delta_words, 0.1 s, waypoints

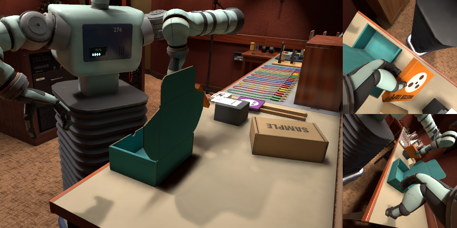R -276 296 621, 15 98 -8, 76 -6 64, 62, tips 12 3 104, 18 77 105, 4 76 105. L 46 250 931, 44 63 64, 37 -77 51, 12, tips 13 -35 104, 18 -59 105, 3 -58 105. Base. Camera 1278, 2 36 93, 100 -4 0

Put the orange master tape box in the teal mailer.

R right 1 up 1 away 1 tipaway 0 open 1t500500500i500501499m500500500 L left 22 up 1 near 28 ccw 3 close 11t500483492i500509498m501508498 B500500500
